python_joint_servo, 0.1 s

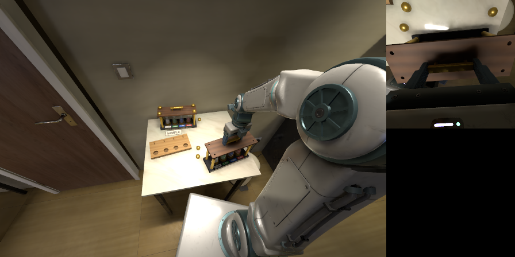R joints -13 5 -4 126 1 48 -25, 419 60 182, 1 0 -100, 56 -83 0, 84. Torso joints 503. Base. Head 13 48. Camera 1 167 693, 65 15 -74, 22 -98 0
arm.servo_j([-0.229, 0.095, -0.068, 2.196, 0.013, 0.843, -0.445])
arm.gripper.move(0.084)
torso.move(0.503)
base.move(0.000, 0.000, 0.000)
head.move(0.219, 0.836)

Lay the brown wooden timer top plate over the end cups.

arm.servo_j([-0.229, 0.105, -0.067, 2.202, 0.014, 0.827, -0.445])
arm.gripper.move(0.078)
